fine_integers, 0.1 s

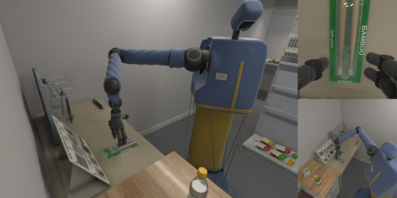R 490 -641 899, 1 0 -100, 62 78 0, 64, tips 0 -44 177, 15 43 178, -15 43 178. Base. Camera 1246 -245 1582, -87 -23 -43, -26 96 2
49018,-64055,89874,10294,29616,44,6434,0,-4419,17652,1517,4257,17781,-1517,4272,17779,0,0,0

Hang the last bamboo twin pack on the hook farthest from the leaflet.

49015,-64108,89112,10296,29619,45,6444,0,-4440,17654,1517,4281,17784,-1517,4295,17781,1,-4,-1
